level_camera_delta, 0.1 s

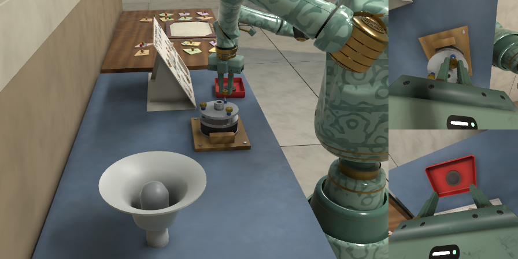R 139 562 1613, 0 100 0, -1 0 -100, 75. L 98 544 1284, 0 100 1, 93 0 -37, 19. Base. Camera 688, -1 47 88, 100 1 0

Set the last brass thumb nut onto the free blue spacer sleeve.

R500500500500500500500 L500501500500500500481 B500500500
